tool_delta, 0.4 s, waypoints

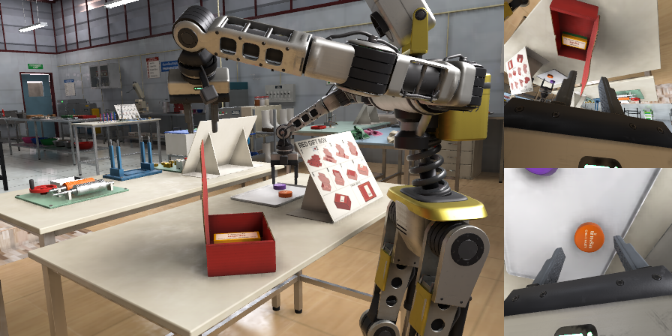R 125 365 1684, 0 100 0, 99 0 -16, 81. L -102 61 842, -5 82 57, -100 0 -8, 37. Base. Camera 432, -1 18 98, 100 3 0

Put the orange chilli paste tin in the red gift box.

R499502550500500500498 L500500500 B500500500
